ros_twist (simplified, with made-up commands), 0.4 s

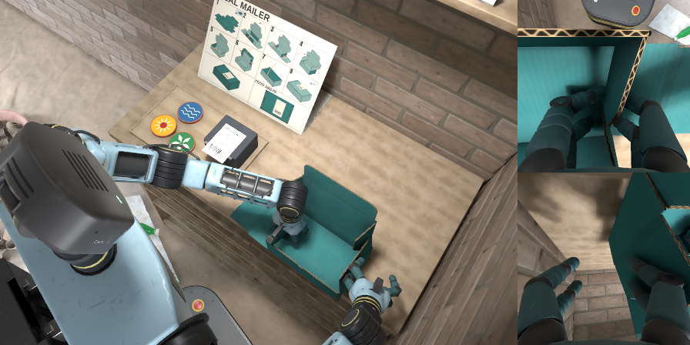R 497 -250 931, 66 32 -68, -37 92 8, 61, tips 19 -40 131, 19 37 131, -19 42 131, -19 -40 131. L 443 -8 816, 1 0 -100, -20 98 0, 0, tips 18 9 128, 19 -3 127, -19 -5 127, -19 7 129. Base. Camera 117 -311 1989, 28 38 -88, 79 -61 -1

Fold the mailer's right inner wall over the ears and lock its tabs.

right_twist: {linear: {x: 0.002, y: 0.007, z: 0.001}, angular: {x: 0.03, y: 0.00, z: -0.03}}
right_gripper: {position: 0.066}
right_thumb: {thumb_x: 0.000, thumb_y: 0.000, thumb_z: 0.000}
right_index: {index_x: 0.000, index_y: 0.008, index_z: -0.001}
right_middle: {middle_x: 0.000, middle_y: -0.004, middle_z: 0.003}
right_ring: {ring_x: 0.000, ring_y: 0.000, ring_z: 0.000}
left_twist: {linear: {x: -0.001, y: 0.000, z: 0.000}, angular: {x: 0.00, y: 0.00, z: 0.00}}
left_gripper: {position: 0.000}
left_thumb: {thumb_x: 0.000, thumb_y: 0.000, thumb_z: 0.000}
left_index: {index_x: 0.000, index_y: 0.000, index_z: 0.000}
left_middle: {middle_x: 0.000, middle_y: 0.000, middle_z: 0.000}
left_ring: {ring_x: 0.000, ring_y: 0.000, ring_z: 0.000}
cmd_vel: {linear: {x: 0.000, y: 0.000}, angular: {z: 0.001}}
